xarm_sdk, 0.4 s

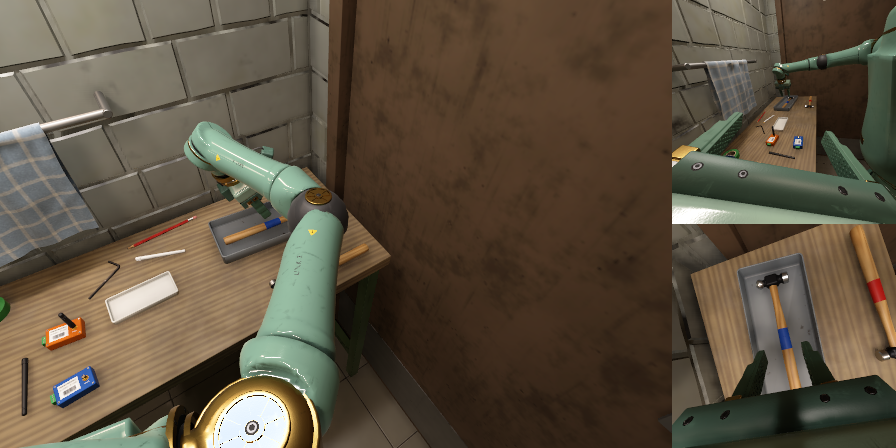R 632 -361 89, 4 -37 -93, -99 -11 0, 48. L 304 315 256, 44 -90 -7, -86 -39 -33, 110. Base. Camera 10 -263 705, 60 -29 -74, -40 -92 3
right.set_servo_cartesian([632.2, -360.5, 89.1, -179.8, -21.9, -84.0])
right.set_gripper_position(370)
left.set_servo_cartesian([304.0, 315.1, 256.3, -101.9, -70.4, -142.9])
left.set_gripper_position(850)
base.move(0.0, 0.0, 0.0)

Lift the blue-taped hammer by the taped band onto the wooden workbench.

right.set_servo_cartesian([633.2, -372.4, 48.4, -179.9, -21.9, -83.7])
left.set_servo_cartesian([303.8, 315.1, 256.3, -101.8, -70.4, -142.9])
